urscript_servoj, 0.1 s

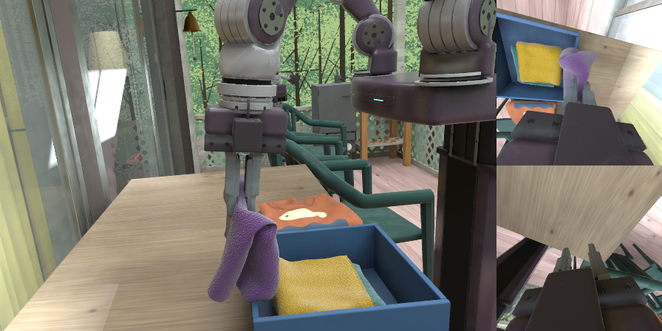R joints 17 28 9 130 0 13 -53, 340 -275 183, -1 0 -100, 58 -82 0, 35. L joints 32 32 34 69 7 40 53, 482 428 201, 13 -1 -99, 99 0 13, 12. Torso joints 794. Base. Camera 498 886 373, -6 -96 -26, -99 8 -8
servoj([0.3002, 0.4938, 0.1622, 2.2615, 0.0012, 0.2289, -0.9173]) # right
rq_move(160) # right
servoj([0.5504, 0.5532, 0.5947, 1.1971, 0.1198, 0.6922, 0.9293]) # left
rq_move(222) # left
set_torso([0.794])
set_base([0.000, 0.000, 0.0000])

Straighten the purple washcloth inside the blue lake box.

servoj([0.5363, 0.5990, 0.5681, 1.1509, 0.1149, 0.7154, 0.9438]) # left
rq_move(236) # left
